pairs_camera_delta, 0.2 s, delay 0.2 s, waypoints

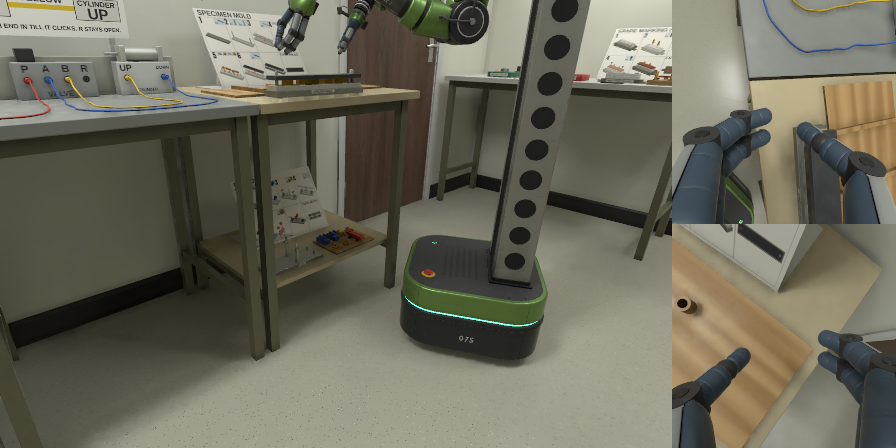R 23 -700 1626, -47 73 50, 9 -52 85, 65, tips 0 -41 146, 12 40 146, -12 40 147. L -142 -473 1073, -50 79 34, -47 -59 66, 24, tips 0 21 145, 12 -20 146, -12 -20 147. Base. Camera 974, 1 -92 -39

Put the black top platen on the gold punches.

R: position x=+0 y=+0 z=+0 rotation rx=-0.1 ry=-0.3 rz=+0.1 grip=+1 thumb thumb_x=+0 thumb_y=+0 thumb_z=+0 index index_x=+0 index_y=+1 index_z=+0 middle middle_x=+0 middle_y=+1 middle_z=+0 | L: position x=+29 y=-29 z=-47 rotation rx=+0.1 ry=+0.0 rz=-0.4 grip=+26 thumb thumb_x=+0 thumb_y=+13 thumb_z=+0 index index_x=+0 index_y=-13 index_z=+0 middle middle_x=+0 middle_y=-13 middle_z=+0 | base forward=+0 left=-1 turn_left=+0.0
